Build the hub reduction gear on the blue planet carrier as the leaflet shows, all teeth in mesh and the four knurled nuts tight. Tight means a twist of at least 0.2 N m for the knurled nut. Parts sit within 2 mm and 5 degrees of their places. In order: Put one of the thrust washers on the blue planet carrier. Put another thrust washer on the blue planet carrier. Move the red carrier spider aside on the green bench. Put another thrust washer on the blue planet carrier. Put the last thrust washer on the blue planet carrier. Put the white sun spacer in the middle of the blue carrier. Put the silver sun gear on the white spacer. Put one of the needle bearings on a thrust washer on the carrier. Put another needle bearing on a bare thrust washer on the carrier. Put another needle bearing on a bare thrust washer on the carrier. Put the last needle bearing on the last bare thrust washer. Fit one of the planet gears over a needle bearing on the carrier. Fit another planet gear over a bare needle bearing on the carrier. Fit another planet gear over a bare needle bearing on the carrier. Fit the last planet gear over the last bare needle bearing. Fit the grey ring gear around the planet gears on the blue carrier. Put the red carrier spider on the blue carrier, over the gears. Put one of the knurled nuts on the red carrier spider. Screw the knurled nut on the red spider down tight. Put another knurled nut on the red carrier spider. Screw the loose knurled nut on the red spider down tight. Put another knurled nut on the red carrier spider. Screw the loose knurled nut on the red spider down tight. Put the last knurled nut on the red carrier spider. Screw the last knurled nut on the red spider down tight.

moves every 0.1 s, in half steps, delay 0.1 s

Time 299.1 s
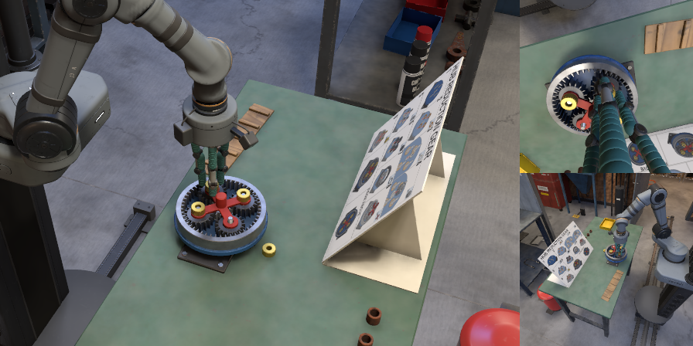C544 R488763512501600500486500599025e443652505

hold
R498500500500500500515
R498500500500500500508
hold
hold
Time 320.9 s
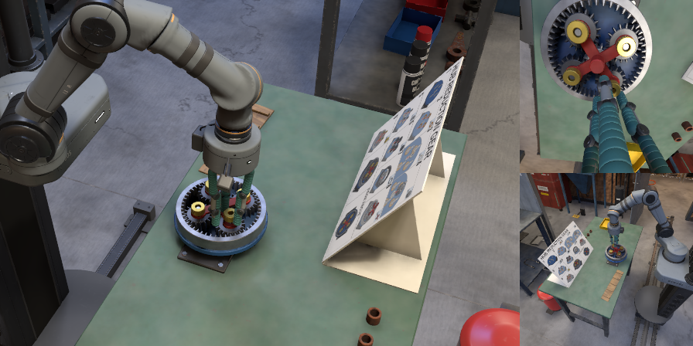C544 R496761489494600495579508561031e449658495

hold
hold
hold
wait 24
R498500498500500500515
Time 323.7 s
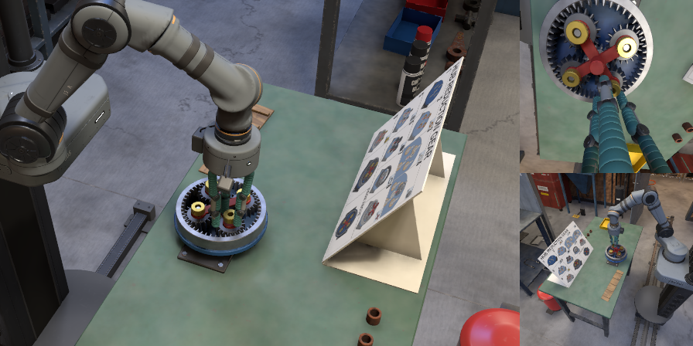C544 R496762489495600495579507561031e449658495

R498500498500500500510
hold
hold
hold
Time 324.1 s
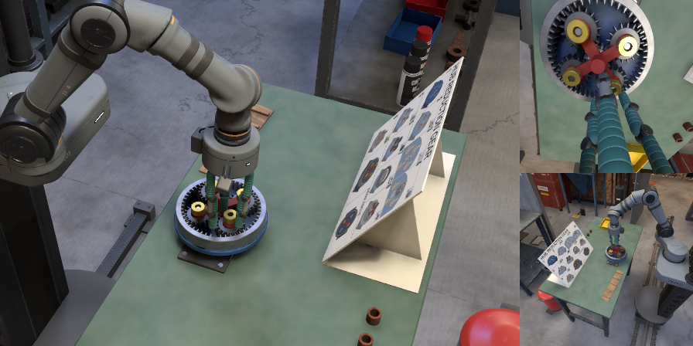C544 R496762488495600495579507561041e449658495

R502500502
R506500504
R508500504
R508500504500500500492
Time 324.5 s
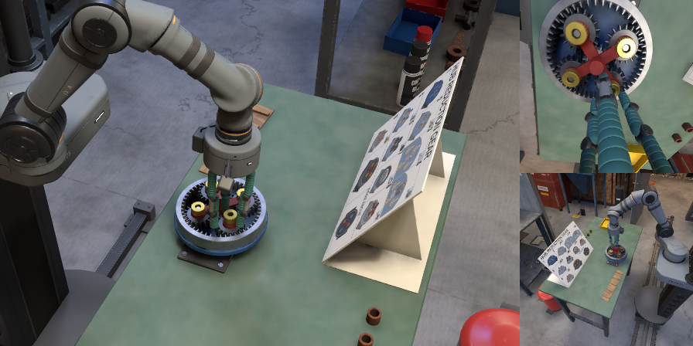C544 R497762489495600495579507561041e450658495

R506500504502492496500
R504500504508480490500
R502500502508474490500
R500500500504472496488
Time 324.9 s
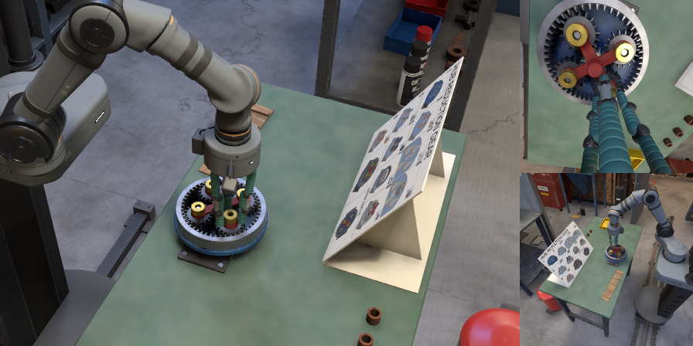C544 R498762490499600498573502568033e449658495

R500500500502480500500
hold
R500500500500498500500
hold
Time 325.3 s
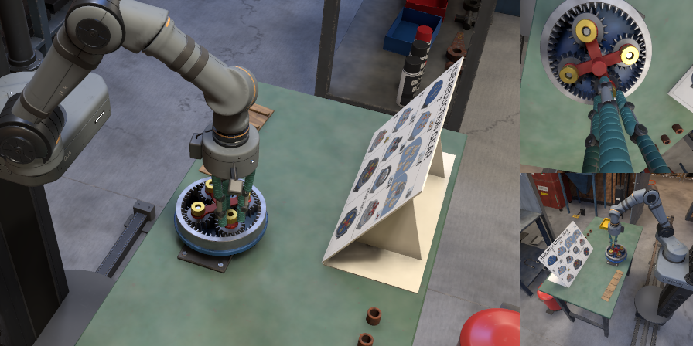C544 R498762490500600500565500576027e448658494

hold
R500500500500500500504
hold
hold
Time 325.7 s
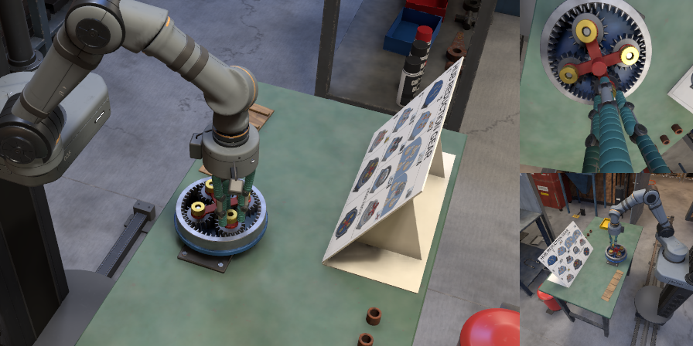C544 R498762490500600500564500577026e448658494

R498500498
hold
R498500498500532500500
R498500498500578500500e496504498
R498500498500608500500
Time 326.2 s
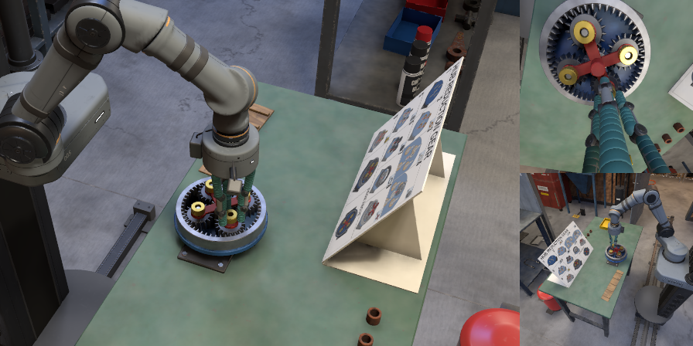C544 R498762490500600500571500571026e448658494

R498500498500618500500
R500500498500618500500
R500498496500618500500
R500498496500618500500
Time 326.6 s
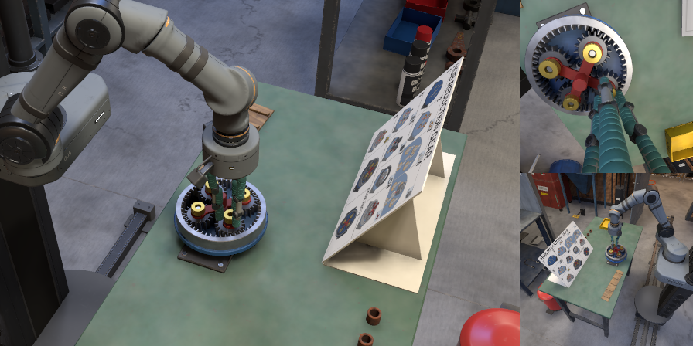C544 R498762490500600500600500495025e448658494

R498498496500618500500
R498498496500618500500
R498498496500618500500e496500498
R498498496498618500500
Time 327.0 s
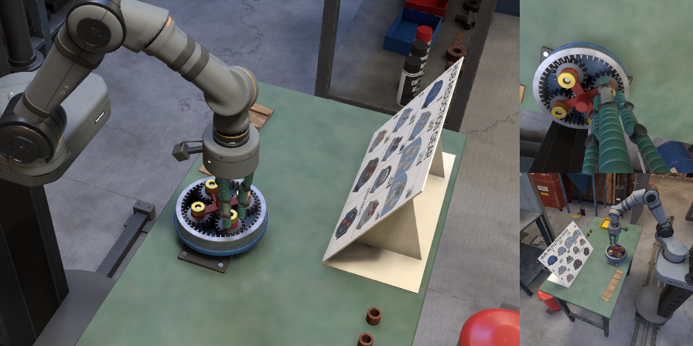C544 R498762490500600500560500420026e448658494

R498498498498618500500
R498498498500618500500
R498498498500618500500
R498498498500620500500
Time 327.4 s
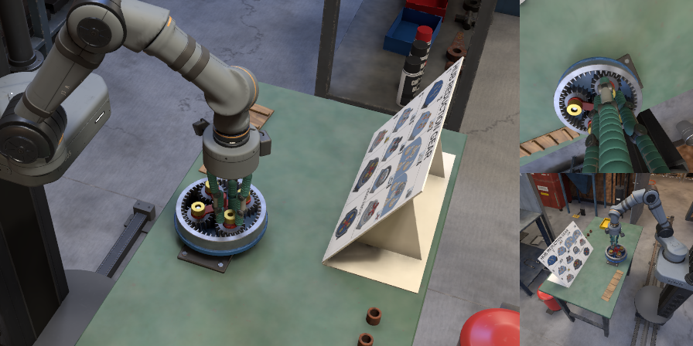C544 R498762490500600500466500406025e448657495

R498498498500618500500e496502498
R498498498498616500500
R498498498498618500500
R498498498500618500500
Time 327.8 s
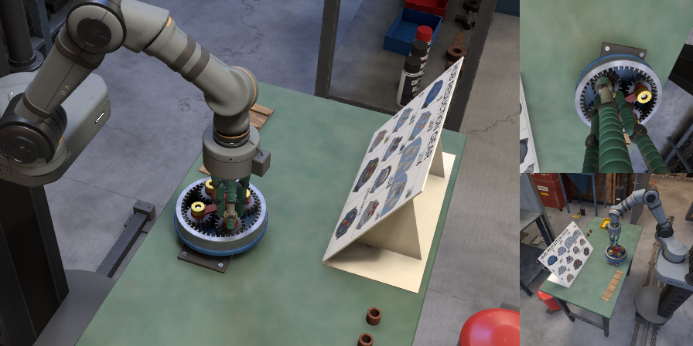C544 R498762490500600500410500456025e448658495

R498498498500616500500
R498498498498616500500
R498498498498618500500
R498496498500618500500e498500498
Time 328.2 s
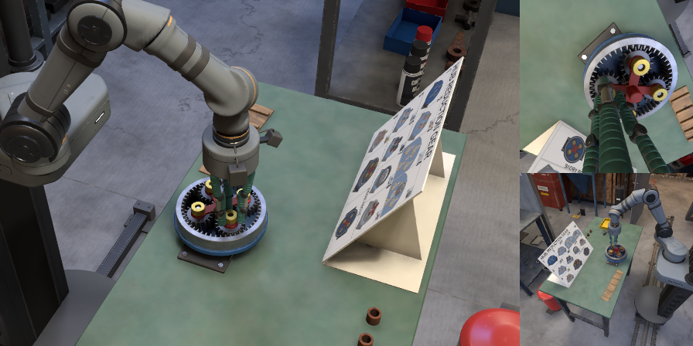C544 R498762490500600500409500541025e448657495

R498496498500616500500
R498496498500616500500
R500498496500618500500
R500498496498586500500
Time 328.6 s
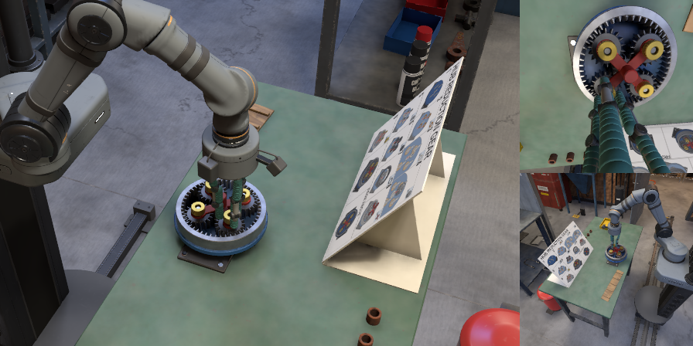C544 R498762490500600500473500596025e449657495

R500496496498538500500
R500496496500510500500
hold
R498500500500500500500
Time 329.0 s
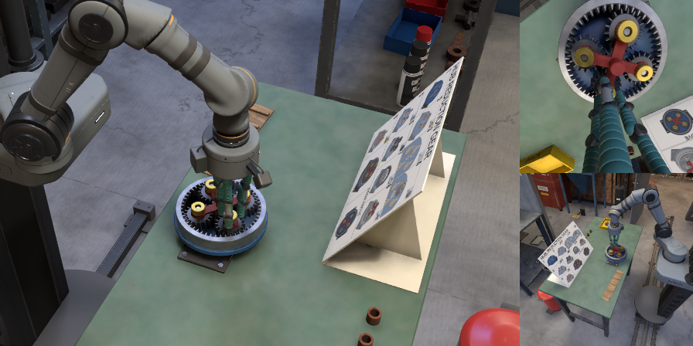C544 R498762490500600500513500599025e449656495

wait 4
R500500500500500500500
hold
hold
hold
R500500498500448500515
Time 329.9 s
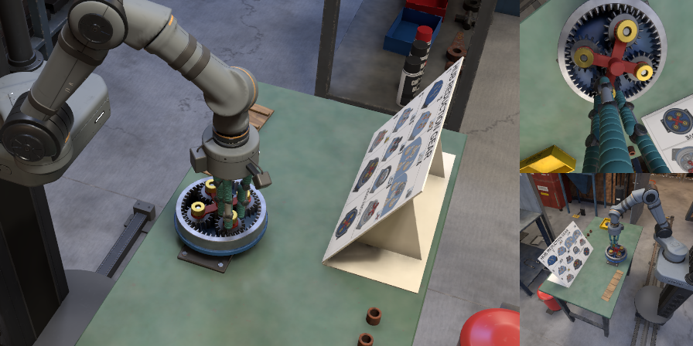C544 R498762490500600500514500599025e449656495

R500498496498398500508
R500498498498380500500
R500498500500380500500
R500500500500380500500
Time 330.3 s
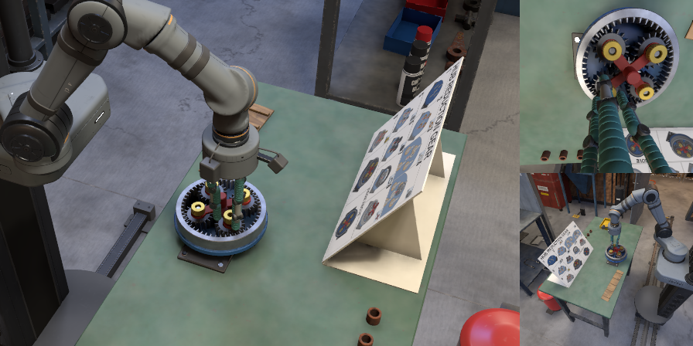C544 R498762490500600499446501584034e449656495

R500500500500380500500
R498500500500380502500
R500500502500380502500
R500500502500380500500
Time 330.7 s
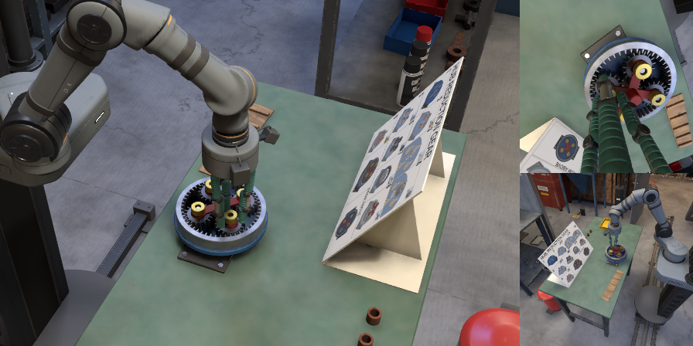C544 R498762490500600499400500510034e448656495

R500500500500380500500
R500498500500382502500
R500498500500382502500
R500500500502380502500e496508494
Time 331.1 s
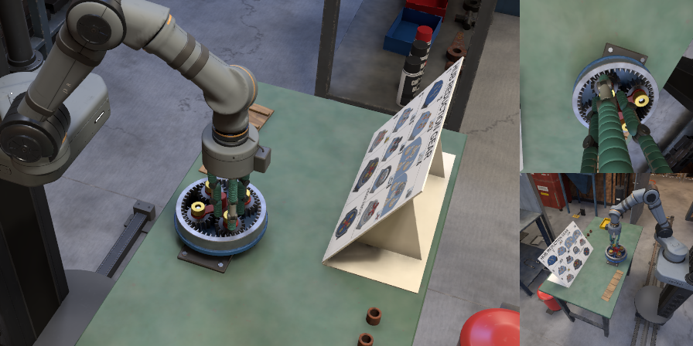C544 R498762490500600499431499428034e448657495

R500502498502380500500
R500500498500382500500
R500500502500382500500
R502500502500380502500
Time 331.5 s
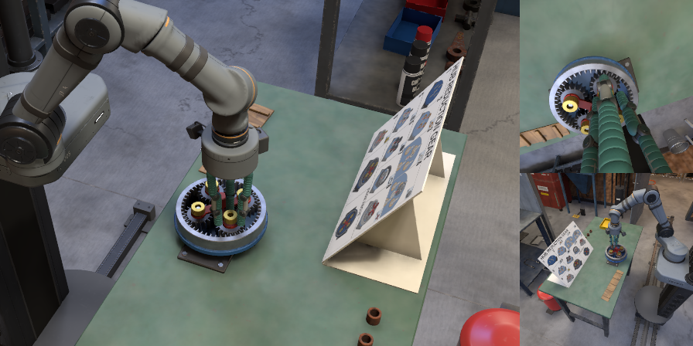C544 R498762490500600499512499401034e448658494

R500500500500380502500
R500500500500380500500
R498500500500380500500
R498500500500380500500
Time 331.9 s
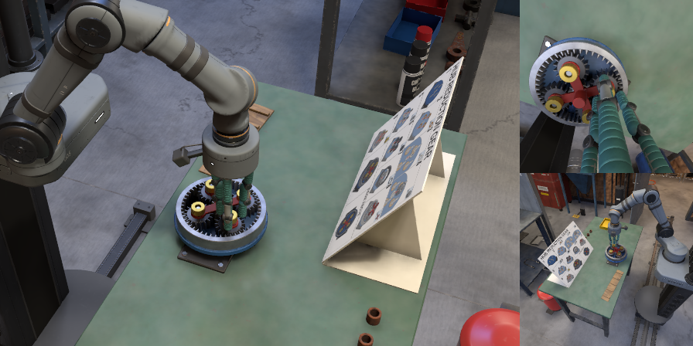C544 R498762490500600500591500458034e448658494

R500500500500380502500
R500500500500382502500
R500502500500398500487
R500500500500480500500
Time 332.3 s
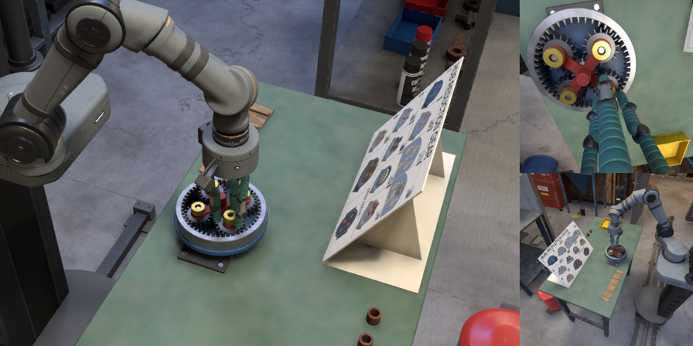C544 R498762490500600500594500534034e448658494

R500500500500568500500
R502500500500612500500e498504498
R500500498500620500500
R498500498500622498500
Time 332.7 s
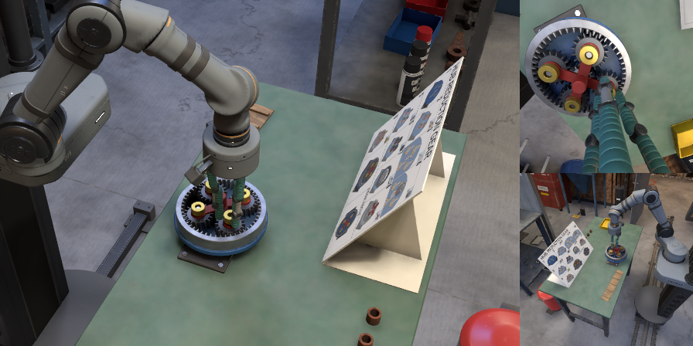C544 R498762490500600500599500487026e448658494

R498500498500620500500
R498500498500618500500
R498500498500618500500
R498500498500620500500
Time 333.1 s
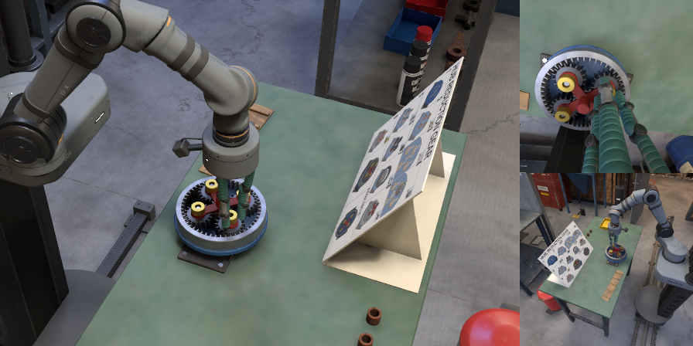C544 R498762490500600500552500414025e448658495

R498500498500620500500
R498500498500620500500e498502498
R498500498500620500500
R498500498500618500500
